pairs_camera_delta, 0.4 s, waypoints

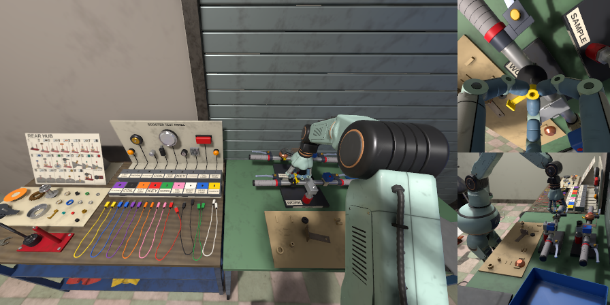R 330 117 760, 0 75 66, 92 -25 29, 11, tips 0 -15 132, 12 6 132, -11 6 132. Base. Camera 740, 0 -77 -64

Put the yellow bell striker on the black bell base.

position x=+2 y=+8 z=+5 rotation rx=+2.8 ry=-4.4 rz=+2.7 grip=-11 thumb thumb_x=+0 thumb_y=+4 thumb_z=-3 index index_x=-5 index_y=-4 index_z=-4 middle middle_x=+6 middle_y=-5 middle_z=-4 | base forward=+0 left=+0 turn_left=+0.0
